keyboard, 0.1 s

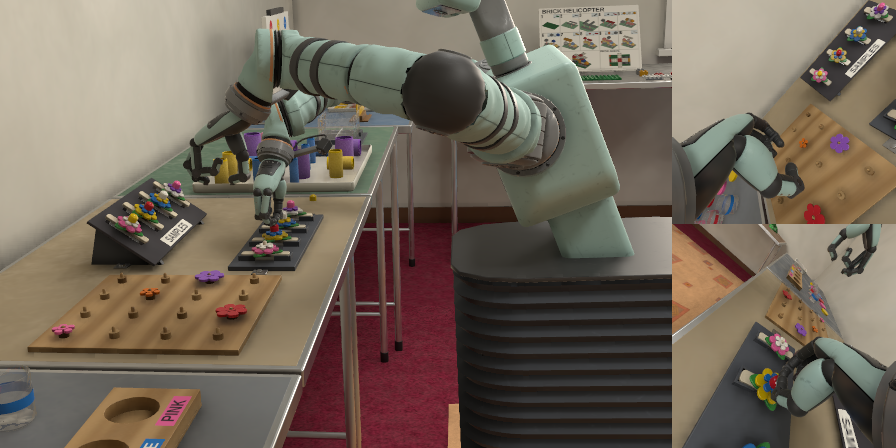R -127 412 1439, 2 100 -5, -40 -3 -91, 0, tips 15 34 89, 16 42 90, 6 37 57. L -177 281 1199, 0 100 0, 99 0 -15, 16, tips 14 -20 91, 14 -59 91, 6 -36 63. Base. Camera 453, -1 28 96, 100 4 0

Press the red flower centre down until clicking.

R> a1 w1 middle 0 0 -2
